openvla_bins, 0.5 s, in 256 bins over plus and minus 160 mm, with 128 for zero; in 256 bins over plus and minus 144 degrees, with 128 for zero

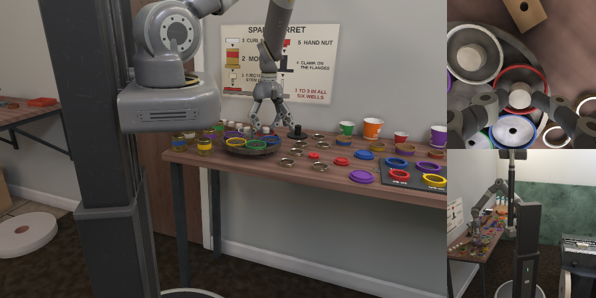R 166 -89 1189, 0 92 38, 97 -10 22, 24, tips 0 -27 176, 30 95 176, 0 21 177, -30 94 177. Base. Camera 458, -1 -92 -39

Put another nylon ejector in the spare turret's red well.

129 133 130 128 128 128 15 128 128 128 128 128 128 128 128 128 128 128 128 128 128 128
